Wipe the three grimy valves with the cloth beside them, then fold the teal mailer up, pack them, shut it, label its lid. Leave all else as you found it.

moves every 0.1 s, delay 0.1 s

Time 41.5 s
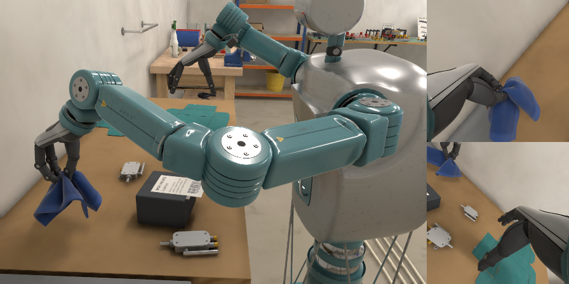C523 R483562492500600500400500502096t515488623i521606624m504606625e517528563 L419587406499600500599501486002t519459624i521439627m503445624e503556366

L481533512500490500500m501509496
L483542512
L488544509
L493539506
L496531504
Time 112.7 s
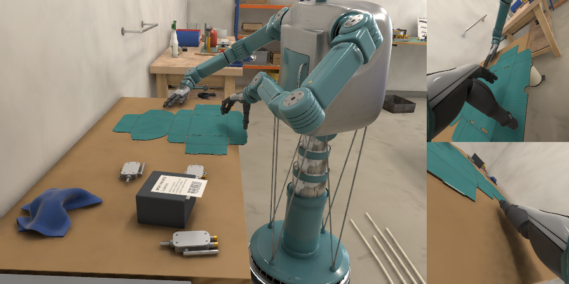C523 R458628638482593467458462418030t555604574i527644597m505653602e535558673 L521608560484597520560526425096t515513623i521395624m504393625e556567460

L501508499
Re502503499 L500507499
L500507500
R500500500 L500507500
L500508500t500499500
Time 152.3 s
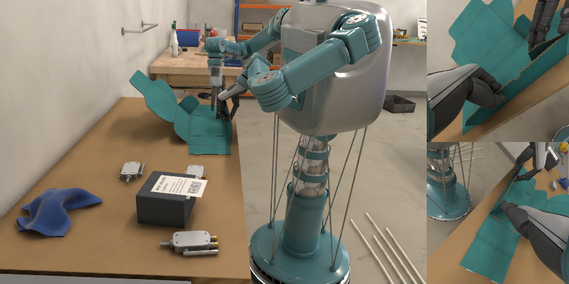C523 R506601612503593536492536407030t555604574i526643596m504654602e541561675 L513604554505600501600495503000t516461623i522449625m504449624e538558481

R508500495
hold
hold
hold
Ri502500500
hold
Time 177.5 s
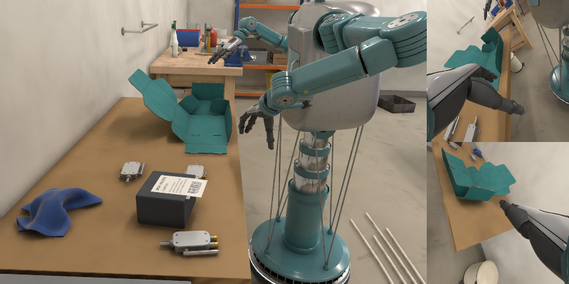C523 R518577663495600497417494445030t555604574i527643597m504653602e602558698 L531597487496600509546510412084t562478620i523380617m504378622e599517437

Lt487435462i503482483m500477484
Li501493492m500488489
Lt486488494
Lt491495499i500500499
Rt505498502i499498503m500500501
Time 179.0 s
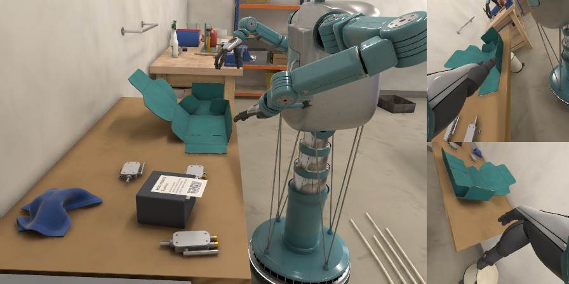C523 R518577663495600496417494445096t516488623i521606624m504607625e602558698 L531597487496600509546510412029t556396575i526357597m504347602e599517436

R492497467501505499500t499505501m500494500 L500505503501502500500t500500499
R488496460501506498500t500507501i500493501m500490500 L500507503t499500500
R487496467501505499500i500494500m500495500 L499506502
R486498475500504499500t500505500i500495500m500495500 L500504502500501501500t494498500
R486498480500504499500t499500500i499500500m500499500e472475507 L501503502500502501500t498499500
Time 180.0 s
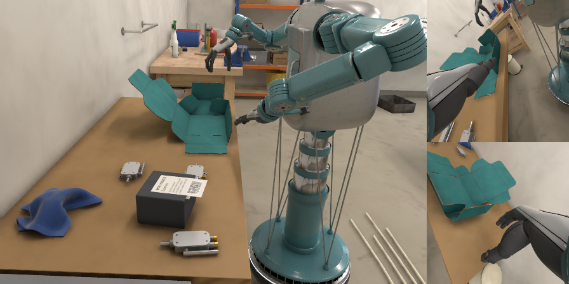C523 R505575635499600499409499459076t515501625i521592626m504592625e568556695 L531602489495599511541512409029t556396574i526357597m504347602e595520436

R493496447501508499500t500509500i500492500m500491500 L500508504501502501500t501501500
R497497445500509500500t500504500m500495500 L499508504501502501500t499500500
R503498445500511501500t500504500i500494500m500492500e456512450 L500508504501503501500t499500500
R510499446500512500500t500503500i500495500e458499454 L500508504501503500500
R516501448500512500500t500508500i500491500m500491500e460488458 L500508504501502500500t498499500
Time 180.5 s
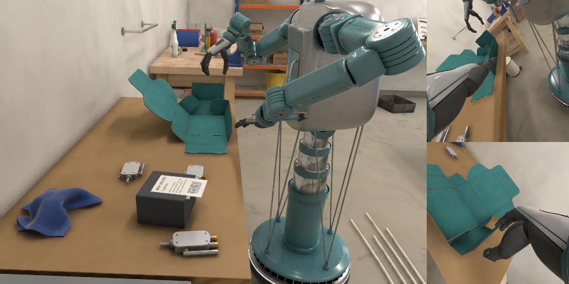C523 R503573604500600500403500476056t515511624i521582625m504581625e541564671 L531606492495599513536514408030t556397574i526357597m504347602e592522436

R522505451499513500500t500510500i500495500m500495500e463481460 L500508504502502500500t499499500
R525514460499513498500t500510500i500495500m500495500e469477467 L500508505502503501500t501500500
R524529473500511494500t500503500i500495500m500495500e481483479 L500508505
R518539484501508491500t500503500m500495500e491491489 L500508504501502501500
R510539487500506491500t500503500i500495500m500495500e495495493 L500508505501503500500
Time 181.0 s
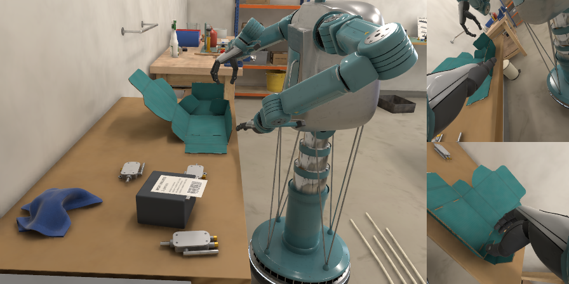C523 R514584586506600501400506496038t515520625i521573625m504573625e527555657 L531610494495599516533517407030t556396574i526357597m504347602e588524436

R504530489500504494500t500509498i500495499m500498499e496496495 L499507503
R501515494t500501500i500498500m500499500e498498498 L500504501
Rt500505499i500496500m500498500e500499501
R500500501t501512497i500492498m500495499
Rt500499500i500501500m499500500
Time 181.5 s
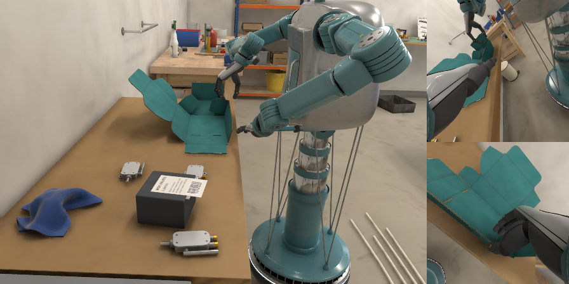C523 R515591583511599500401511500024t515528623i521566625m504569625e526554655 L531612495495599516531517406030t557396574i526357597m504347602e586525436

R500501500m500501500
R500507500m500502501e499498502
R500515500499500501500i500502501e498495503
R500519500499500503500e500499503
R500520499500500503500e503505502
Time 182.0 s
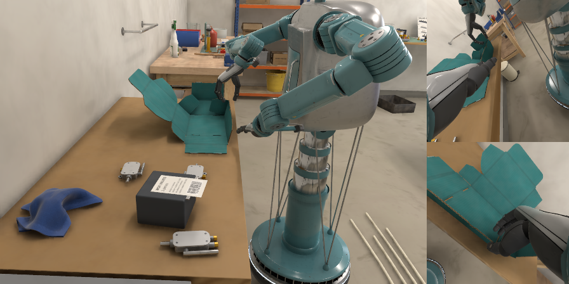C523 R515596583510599500401510500030t515524624i521570626m504570625e526553656 L531612495495599516531517406030t557396574i526357597m504347602e586525436

R501520499500500503500t500500501i500499500
R501519500
R501513500500499502500t500501500
hold
hold
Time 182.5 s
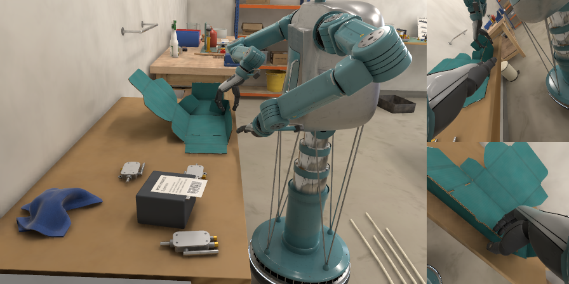C523 R515604583506600500400506499030t515525625i521569626m504569625e528557656 L531612495495599516531517406030t557396574i526357597m504347602e586525436

Rt500502500i500496500m500498500
Rt500504500i500494500m500495500
Rt500504500i500494500m500495500
Rt500504500i500493500m500495500
Rt500504500i500493500m500495500
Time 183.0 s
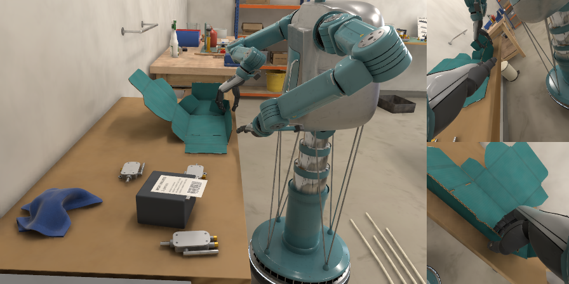C523 R515604583506600500400506499021t515529624i521563626m504565625e528557656 L531612495495599516531517406030t557396574i526357597m504347602e586525436

Rt500504500i500493500m500495500
Rt500504500i500493499m500495500
Rt500504500i500493499m500495500
Rt500504500i500494499m500495500
Rt500504500i500496500m500495500
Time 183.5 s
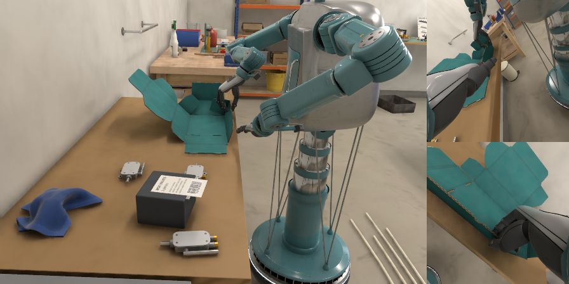C523 R515604583506600500400506499006t515534624i521553625m504558626e528557656 L531612495495599516531517406030t557396574i526357597m504347602e586525436

Ri501500500m500495500
Rt500504499i500497499m500499499
Rt501515494i499489495m500496497
Rt503526489i498482492m500493496
Rt503529486i498479489m500491495 L499501501501501501500
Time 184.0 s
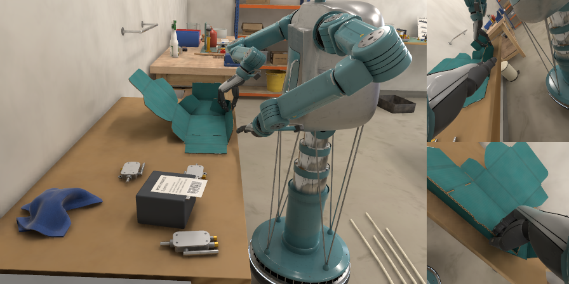C523 R515604583506600500400506499000t516538624i521552625m504553624e528557656 L531612495495599516531517406030t557396574i526357597m504347602e586525436

R498501500t503527487i498479489 L493509504506503502500
R496503500t504527487i499479489m501493496 L487517509511506504500
R495505500i499479490 L486516521510506504500
R495506500i498480490 L489510530506503502500
L487503523503501501500
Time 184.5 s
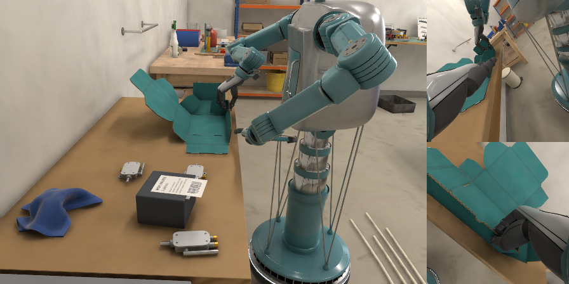C523 R513604583505600500400505499000t515539623i521551625m504551623e528556657 L526618503493595529523530408030t557396574i526357597m504347602e576532437

R499506500500500499500 L481499508
L477497501499500500500
L476496502497501499500
L477493505494501498500
L479490508490502498500
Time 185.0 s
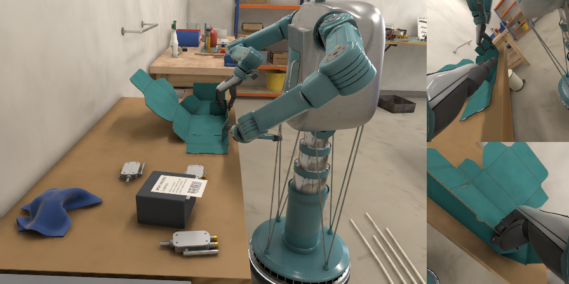C523 R513604583505600500400505500000t515539623i522551625m504551623e528556657 L516616507494596526522527406029t557396574i526357597m506347603e568534440

L481487509487502497500m498499499e477487505
L483485510485502496500
L483485512485502496500m498499499
L484486514485503496500m498499499
Ri497479489m500494497 L485488516485503496500
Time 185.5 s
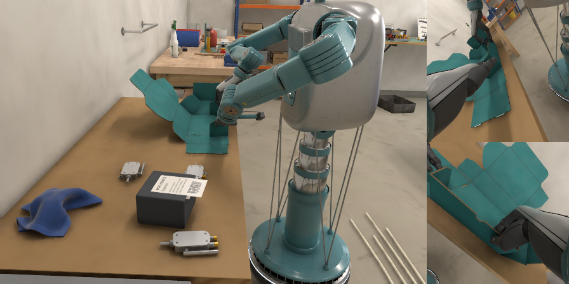C523 R513604583505600500400505500000t515539623i522551625m504551623e528556657 L507609512500600501517501402030t557396574i526357597m504347602e554527444

L487488519484503497500
L491488520484503497500t499500500m499499499
L494488520484503497500m500499498
L499490520485502497500i501500500m501500500
L504491521487502498500i501499499e475490524
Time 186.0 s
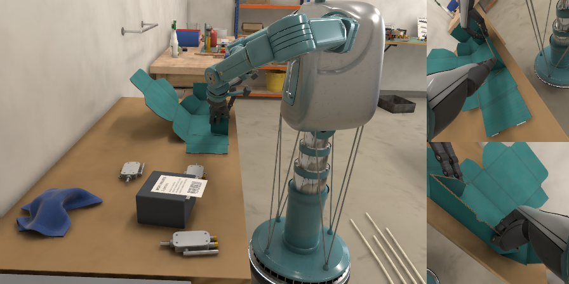C523 R513604583505600500400505500000t515539623i522551625m504551624e528556657 L504603521503596473512473404030t555396574i526358598m503346601e536518457

L511494519491502499500e484495516
L515498515496501499500
L511500508
L505500503
L501500501500500500500i501499499
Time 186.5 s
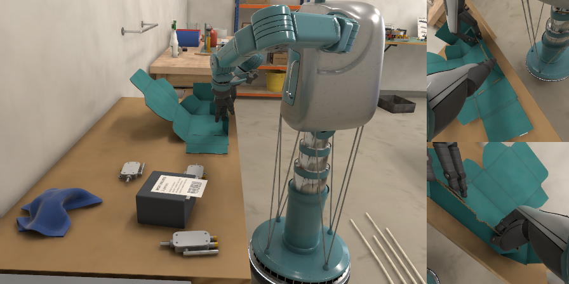C523 R513604583505600500400505499000t515539623i522551625m504551624e528557657 L509601527504593465510465407030t556396574i526357597m504346602e532516462

hold
Li501499499
hold
Ri497478489
L498501498
L490501484504499500500
L481499468509498501500
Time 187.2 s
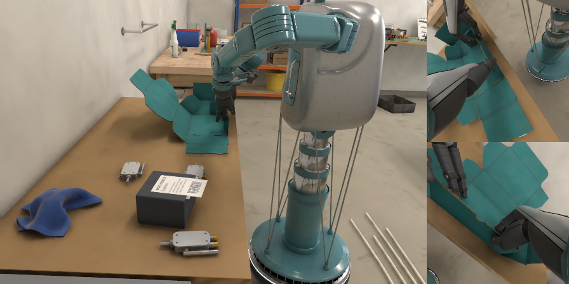C523 R513604583505600499400505499000t515539623i521551625m504551624e528557657 L507601525504594466510466407030t556396574i527356596m504346602e533517460

L483493457511498502500
L491486453510499502500
L497482452508499501500e543501472
L497483454508498501500i499500500e539501478
L493498464509495502500e526506487
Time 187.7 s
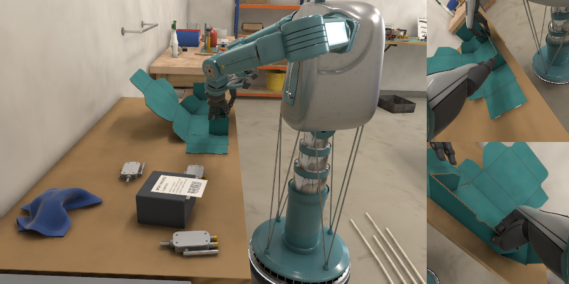C523 R513604583505600499400505499000t515539623i521551625m504551624e528556657 L502595502502599484514484402030t556396574i527356596m504346602e554520444

L488516476511493503500
R501507500t504526488i497477488m501494498 L485526482512491503500
L484527484512490503500
L476522487509491503500
L467517491506494503500
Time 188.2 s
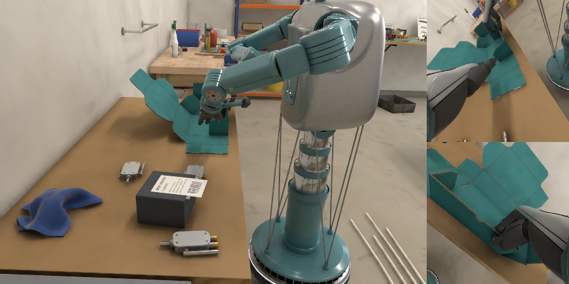C523 R513604583505600499400505500000t515539623i521550625m505551624e528556657 L494605493499600504530504405030t556396574i526356596m504346602e557527443

L458512497503496502500
L456507500501497501500e467508519
L469503501500498500500
hold
hold
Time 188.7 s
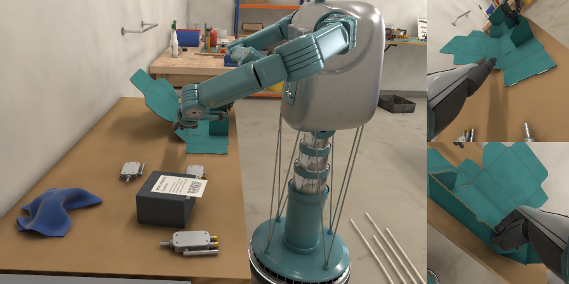C523 R513604583505600499400505499000t516539623i521550625m505551624e528556657 L477608493498600507534508406030t556396574i526356596m504346602e545531450

hold
hold
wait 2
L499501499
hold
hold
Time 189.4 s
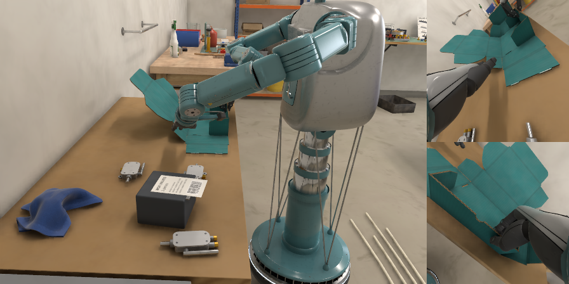C523 R513604583505600499400505500000t516539623i521550625m505551624e528556657 L477608493497600507534508406030t556396574i526356596m504346602e545531450

hold
L490517505505500502500
L481532510511500504500e489540517
L477541513514501506500e487554526
L479539514513501506500e488554532
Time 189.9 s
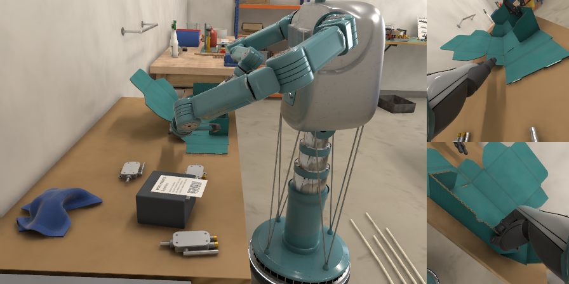C523 R513604583505600499400505500000t515539623i521550625m505551624e528556657 L471619497493598520533521408030t556396574i526356596m504346602e541544457

L485529525509500504500e491541529
L492517532505499502500e497526519
Rt505526488i497477487m500495497 L500500521
L510490506501500501500
L515485497
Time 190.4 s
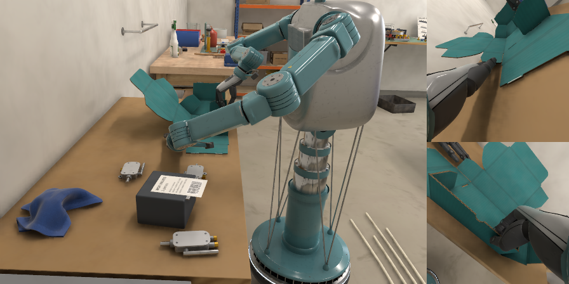C523 R513604583505600499400505500000t516538623i521550625m505551624e528556657 L470624507489595529532531410030t556396574i526356596m504346602e541555462

L517485498
L517486500i501500500
L518487502i501500500
L516486505497501499500
L514484507494503497500
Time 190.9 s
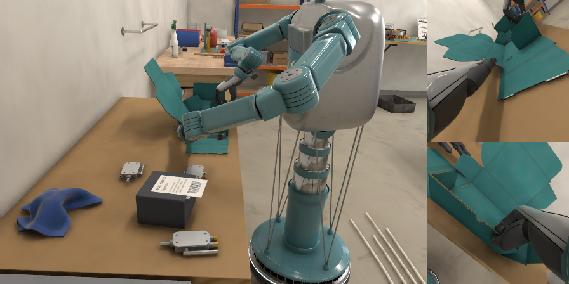C523 R513604583505600499400505499000t516538623i521550625m505551624e528556657 L479616508490596526531528409030t556396574i526357597m504346602e549549453

L509482509491504496500i501500500
L506482510488505495500
L505481510486506495500i502499499e487475501
L505482510485506495500
L505483511485506496500i502498498
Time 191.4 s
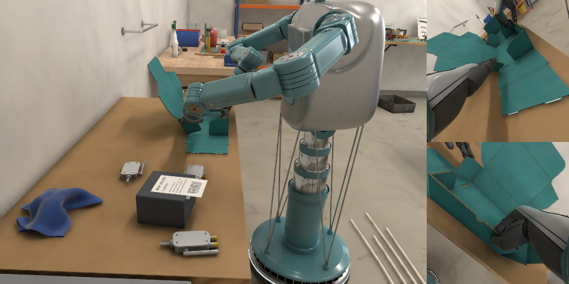C523 R513604583505600499400505500000t516538623i521550625m505551624e528556657 L483608512498600506525506403030t556396574i526357598m504346602e545537452

Rm500496498 L504484512486506496500
L502485514486506496500
L499486515485506496500i499501500
L495487516485506497500i499501501m502499498
L491490517486505497500
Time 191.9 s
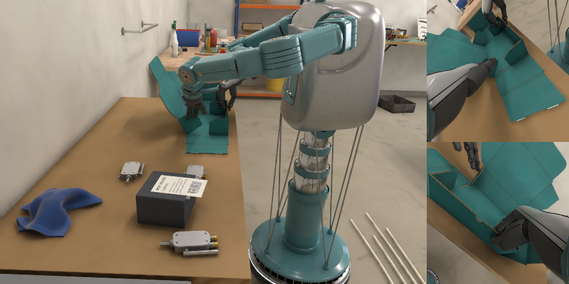C523 R513604583505600500400505500000t516538623i521550625m505551624e528556657 L483600517503598479515479403029t556396574i527357597m504348603e535530459

L487494517487505498500m502498497
L485497516489504498500m501498498
L489499511494502499500m501499499
hold
Lm500499499
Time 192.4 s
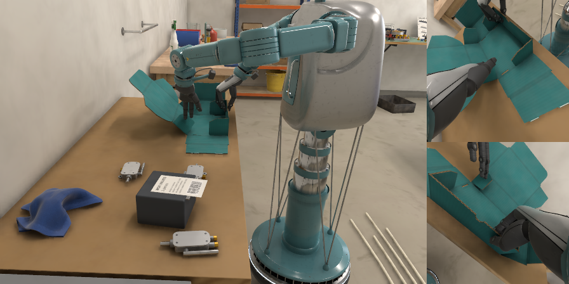C523 R513604583505600499400505499000t516538623i521550625m505551624e528556657 L479598523503593465509464407030t556396574i527357597m506346602e526527470

L501500497501500500500m499499499
L507498486506498501500e514498481
L512496473513496502500m499500500e529500465
L509490461516494503500m499500500
L503485455516494503500m499501501
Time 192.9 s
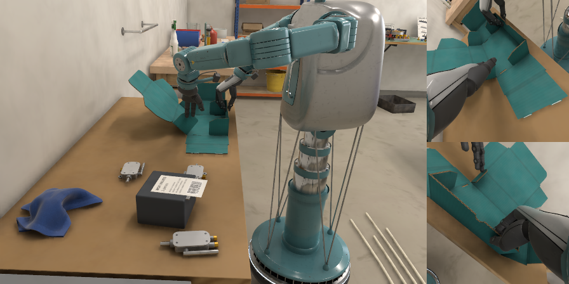C523 R513604583505600499400505500000t516538623i521550625m505551624e528556657 L482595512502598482516482403030t556396574i527357597m505346601e536528458

L499482452516494503500
L501485453516494503500
L515503462514496503500
L530522472513498503500
L539531477512498503500
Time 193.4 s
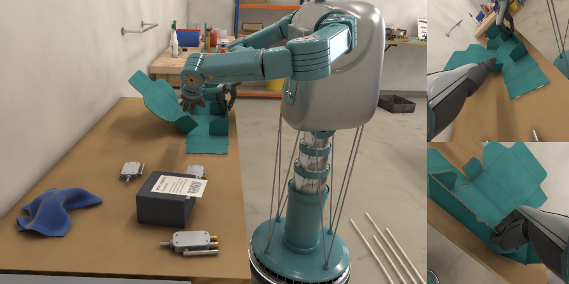C523 R513604583505600499400505499000t516538623i521550625m505551624e528556657 L487594494498600506523506403030t556396574i527357597m504347602e555531444

L541533478512498503500
L541533479512499503500
L540533478512499503500
Ri497476487m500496499 L539533478512499504500
L537534478511499504500
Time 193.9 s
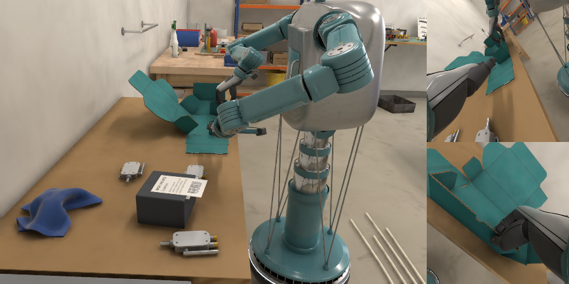C523 R513604583505600499400505499000t516538623i521550625m504551624e528556657 L510613482491595530525531408030t556396574i527357597m504347602e573533438

L527534480507499502500
L516534482504500501500
L509530486
L504518492500500500500
hold
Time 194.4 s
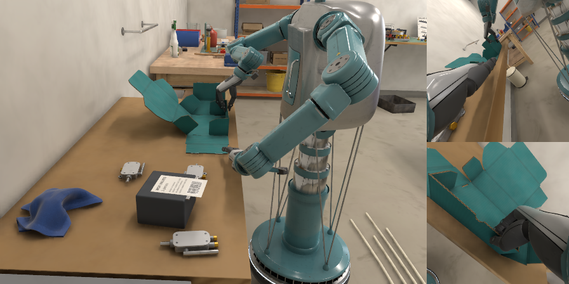C523 R513604583505600499400505500000t516538623i521550625m504551624e528556657 L517626475490593535525536410030t556396574i527357597m504347602e573540439

L499500500
hold
hold
R502502500 L498502500e502505501
R503496500500500498500 L497503500
R503491500500501498500 L496504501
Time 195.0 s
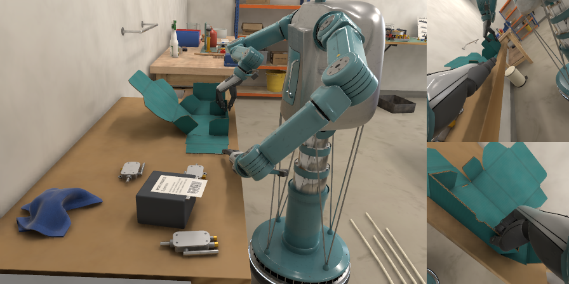C523 R513603583506600500400506500000t516538623i521550625m504551625e528556657 L516626475490593535525536410030t556396574i527357597m504347602e574541440

R501486500500501498500 L495503500
R498485499500500498500 L495503500
R495486499500500498500 L496504501e499508502
R493487500500500498500 L496504501e500509502
R492487500500500498500 L496504500
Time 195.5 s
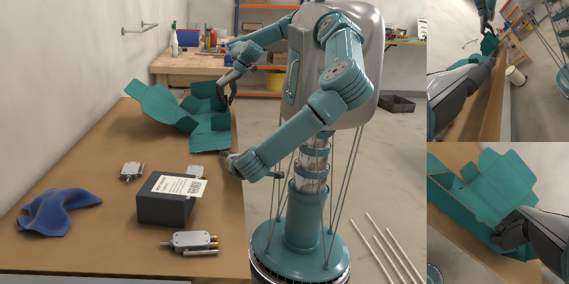C523 R512596583510600499400510501000t516538623i521550625m504551625e526553656 L514628475490593535525536410030t556396574i527357597m504347602e573545441

R494490500500500498500 L495503505
Re498493500 L495501513e500506502
L494500517e502507502
L495500517e502507502
L495501517e501507502
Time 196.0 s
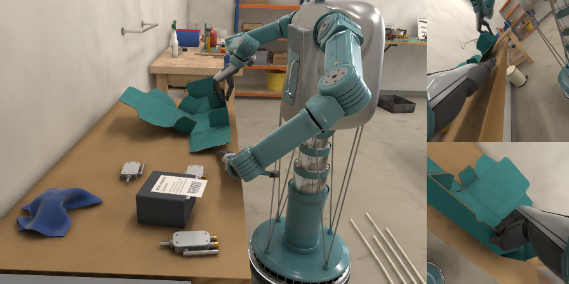C523 R511594583511599499401511501000t516539623i521550625m504551625e525551656 L512629480490593535525536410030t556396574i527357597m504347602e573548442

L495500517e501506502
R500505500500500501500 L495499513e500506502
R500511500500500502500 L496498505
R501515500500500502500 L496499500
R501516500500500502500t504525489i497476486m500495497 L496498499
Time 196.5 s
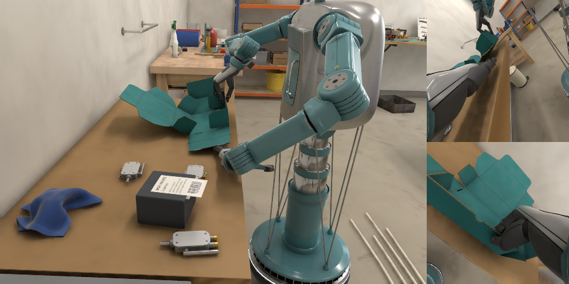C523 R511597583509600500400509501000t516538623i521550625m504551625e526553656 L509628486490593534525536410030t556396574i527357597m504347602e573550443

R500515500500500502500 L497498499
R500515500500499502500 L497498499
R501512500500499502500
R501508501 L499499500
R500505500
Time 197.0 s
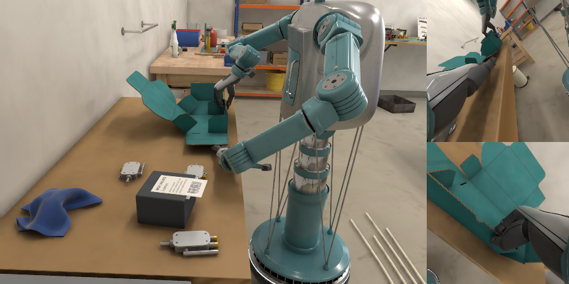C523 R511604583506600500400506500000t516538624i521549625m504551624e528556657 L508628486490593535525536410030t556396574i527357597m504347602e572550443

R500505500
hold
R501504501 Lm500499499
hold
hold
hold
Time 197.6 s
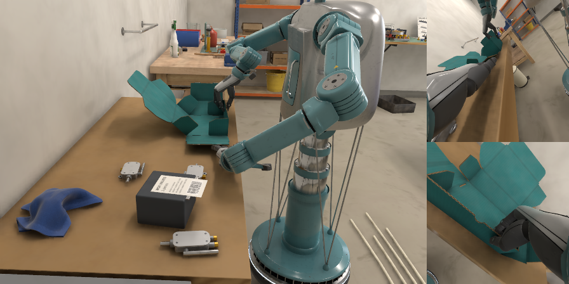C523 R511604583506600500400506500000t516538624i521549625m504551624e528556657 L508628486490593535525536410030t556396574i527357597m504347602e572550443

hold
hold
L500499501m501500500
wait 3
L506489503500499500500
L512478505499498500500
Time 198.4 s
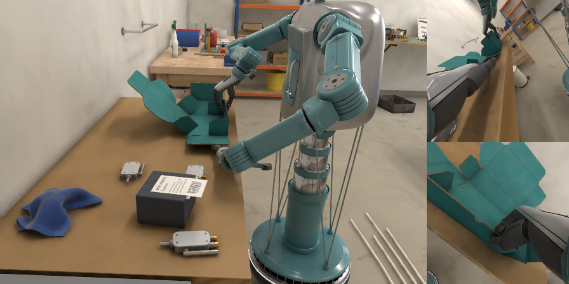C523 R511604583506600500400506500000t516538624i521549625m504551624e528556657 L509626486490593535525536410030t556396574i527357597m505347602e573548442

L512471507498498499500
L507471509497500499500m500499499
L501470510497502499500
L498470512496504499500m500498498
L495471514495505498500
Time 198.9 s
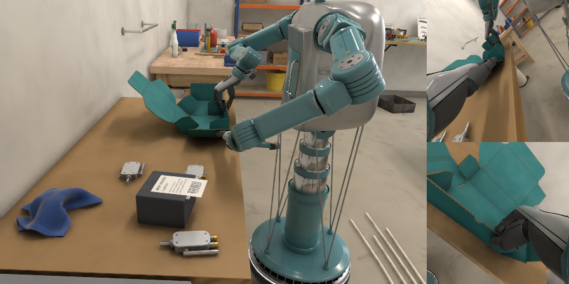C523 R511604583506600500400506500000t516538624i521549625m504551624e528556657 L512611491491595529525530408029t556396574i527357597m504347603e577536438

L494473517494506498500
L494474519494506498500
L494476522494506499500m501498497
L494478524494505499500
L494480526494505498500
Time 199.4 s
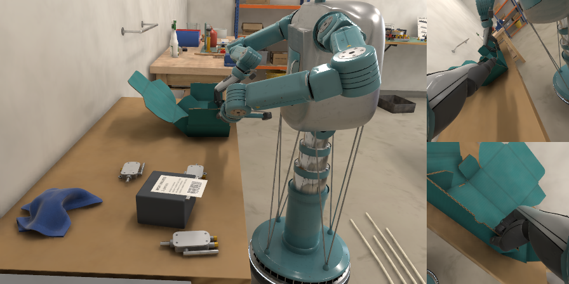C523 R511604583506600500400506500000t516538624i521549625m504551624e528556657 L510598501496598518516518403030t556396574i527357597m504347602e573536438

L494482527493504498500
L494485529493504499500
L496489528493502499500e478507508
L498493526493501499500e479505508
L498496525491500498500m500499499
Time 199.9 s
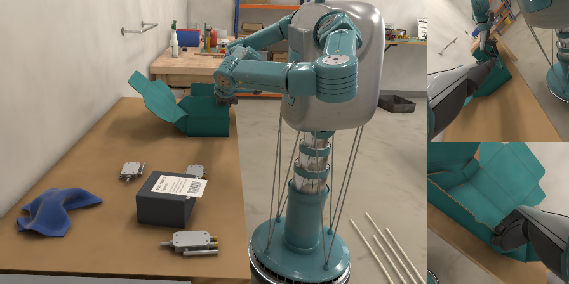C523 R511604583506600500400506500000t516538624i521549625m504551624e528556657 L508591513499600506512506401030t556396574i527357597m505346601e563540442

L499498525489500498500
L498501525487500498500m500499500
L498505524485501498500
L498509520484500497500
L499511515483500497500m500498498
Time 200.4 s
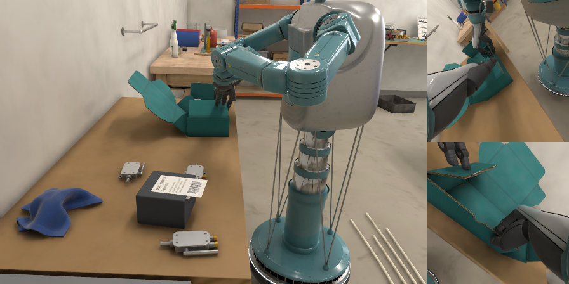C523 R511604583506600500400506500000t515538624i521549625m504551624e528556657 L508592524501599483511483402030t556396574i527357597m504346602e547545452

L499511509483500497500m500499499
L499510504483500497500
L500508501488500498500m500501501
L500503500496500499500m500501501
L501498497505500500500
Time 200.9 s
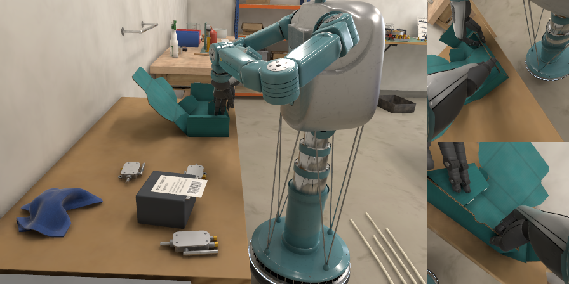C523 R511604583506600500400506500000t516538624i521549625m504551624e528556657 L508595527504592461511461408031t556396574i527357597m505345600e538547460

L501494494512500501500m500500499
L501493491516501502500m500501501
L501493488517501502500m500502502
L501494483517500502500m500503503
L502495477517499502500
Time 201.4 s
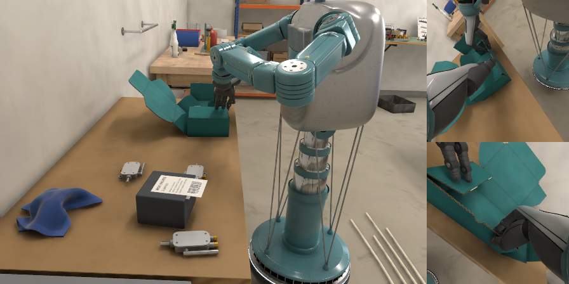C523 R511604583506600500400506500000t516538624i521549625m504551624e528556657 L508592523501599487511487401030t556396574i527357597m504347602e552544449

L504496469514498503500
L507498462511497502500m500501502
L510500456508495501500m501500500
L512501453506494501500m500499499
L514502451504494501500
